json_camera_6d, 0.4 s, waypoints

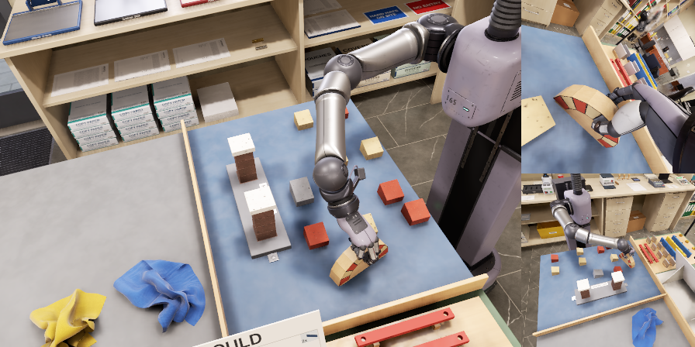R 223 170 914, 10 67 73, 55 57 -61, 30, tips 13 18 105, 20 61 105, 6 61 105, -8 34 55. Base. Camera 868, -10 -68 -73
{"arm": {"position": [0.223, 0.170, 0.914], "rotation": [0.829, -0.463, 0.315, 0.551, 0.575, -0.605], "gripper": 0.030, "thumb": [0.013, 0.018, 0.105], "index": [0.020, 0.061, 0.105], "middle": [0.006, 0.061, 0.105], "ring": [-0.008, 0.034, 0.055]}, "base": [0.000, 0.000, 0.000]}

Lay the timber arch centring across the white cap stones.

{"arm": {"position": [0.223, 0.171, 0.915], "rotation": [0.829, -0.462, 0.314, 0.550, 0.575, -0.605], "gripper": 0.013, "thumb": [0.014, 0.034, 0.101], "index": [0.019, 0.053, 0.104], "middle": [0.005, 0.054, 0.103], "ring": [-0.008, 0.034, 0.053]}, "base": [0.000, 0.000, 0.000]}
